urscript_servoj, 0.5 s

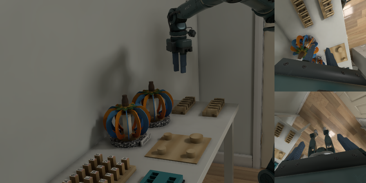R joints 112 29 -81 111 -64 101 -94, 345 -73 406, 0 0 -100, 0 -100 0, 110. L joints 52 118 -68 117 100 -72 -88, 238 528 227, 0 1 -100, -100 -3 0, 36. Torso joints 464. Base. Camera -858 1257 518, 87 -42 -27, -46 -89 -8
servoj([1.9616, 0.5110, -1.4083, 1.9415, -1.1160, 1.7625, -1.6372]) # right
rq_move(0) # right
servoj([0.9074, 2.0634, -1.1811, 2.0430, 1.7419, -1.2530, -1.5275]) # left
rq_move(172) # left
set_torso([0.464])
set_base([0.000, 0.000, 0.0000])

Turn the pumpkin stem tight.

servoj([1.9618, 0.5115, -1.4080, 1.9424, -1.1164, 1.7620, -1.6370]) # right
servoj([0.9108, 2.0857, -1.1887, 2.0778, 1.7476, -1.2446, -1.5171]) # left
